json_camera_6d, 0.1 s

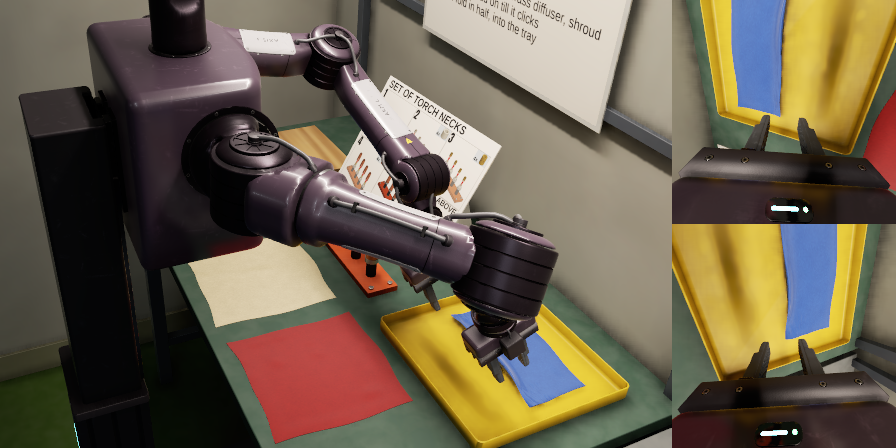R 290 237 1266, 32 69 65, 85 -52 13, 40. L 205 135 1418, 32 69 65, -85 52 -13, 40. Base. Camera 970, 3 -84 -54
{"right": {"position": [0.290, 0.237, 1.266], "rotation": [-0.423, -0.505, 0.752, 0.846, -0.518, 0.129], "gripper": 0.040}, "left": {"position": [0.205, 0.135, 1.418], "rotation": [0.421, 0.505, -0.753, -0.847, 0.516, -0.127], "gripper": 0.040}, "base": [0.000, 0.000, 0.000]}

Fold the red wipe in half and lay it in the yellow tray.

{"right": {"position": [0.259, 0.236, 1.264], "rotation": [-0.423, -0.508, 0.750, 0.860, -0.485, 0.157], "gripper": 0.046}, "left": {"position": [0.174, 0.135, 1.415], "rotation": [0.421, 0.508, -0.751, -0.862, 0.483, -0.156], "gripper": 0.047}, "base": [0.000, 0.000, 0.000]}
